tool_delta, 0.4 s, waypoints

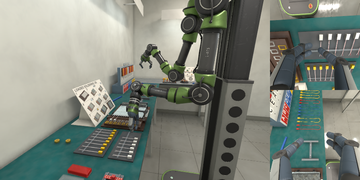R 117 110 1474, 14 78 61, 99 -7 -14, 62, tips 0 -40 146, 12 39 146, -12 39 147. L -10 413 744, -1 100 1, -35 1 -94, 15, tips 0 16 145, 12 -15 146, -12 -16 146. Base. Camera 481, 0 24 97, 100 0 0

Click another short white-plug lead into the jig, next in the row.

R500500500500500500501t500500500i500500500m500500500 L526517521499501480501t500500500i500501500m500500500 B500500500
